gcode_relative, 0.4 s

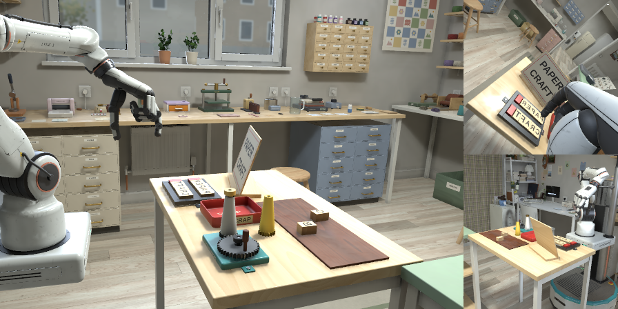R 332 170 200, 5 -17 -98, 100 9 4, 67, tips 21 6 176, 21 126 178, 9 62 106, -14 57 93, -30 56 85. Camera 283 -1052 435, 26 93 -24, 96 -26 3

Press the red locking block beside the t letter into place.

M2
